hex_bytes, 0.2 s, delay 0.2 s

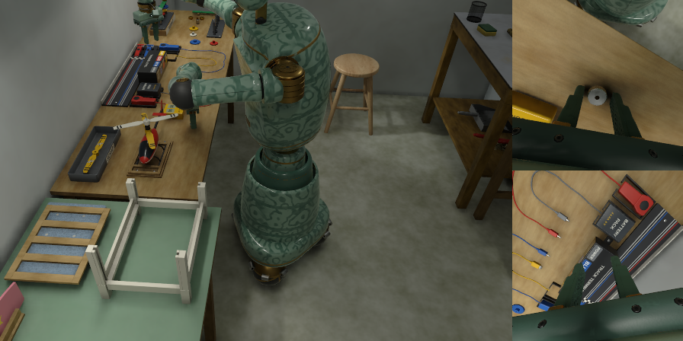R -413 781 1738, 0 100 0, -70 0 -71, 38. L -224 989 1444, 0 100 -1, 19 -1 -98, 38. Base. Camera 1768, 1 65 76, 100 -2 0

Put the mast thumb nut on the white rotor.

800800800800800800A76800800800800800800A89800800800
